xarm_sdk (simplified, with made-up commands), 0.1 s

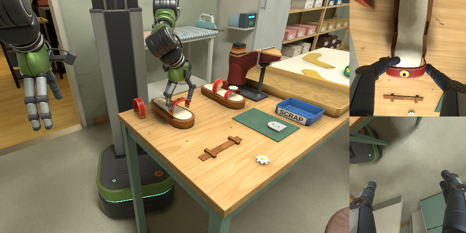R 662 -164 212, 0 0 -100, 100 0 0, 126, tips 0 -75 146, 12 74 147, -12 74 147. L 455 197 84, 1 1 -100, -42 91 0, 61, tips 0 42 145, 12 -23 144, -12 -50 146. Base. Camera 1189 25 455, -85 17 -50, 21 98 -1
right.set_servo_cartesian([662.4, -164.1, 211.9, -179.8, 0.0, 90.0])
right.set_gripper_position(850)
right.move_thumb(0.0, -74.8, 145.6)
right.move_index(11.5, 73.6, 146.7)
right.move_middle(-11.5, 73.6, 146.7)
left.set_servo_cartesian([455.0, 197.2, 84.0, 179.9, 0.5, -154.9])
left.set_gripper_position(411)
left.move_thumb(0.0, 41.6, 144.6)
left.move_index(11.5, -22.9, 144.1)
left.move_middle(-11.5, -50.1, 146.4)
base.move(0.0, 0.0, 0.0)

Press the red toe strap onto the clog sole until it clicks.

right.set_servo_cartesian([662.3, -163.9, 212.1, -179.9, 0.0, 90.0])
left.set_servo_cartesian([451.1, 200.6, 80.3, 179.8, 4.1, -157.9])
left.set_gripper_position(313)
left.move_thumb(0.0, 15.5, 139.8)
left.move_index(11.5, -21.4, 143.7)
left.move_middle(-11.5, -10.1, 139.4)
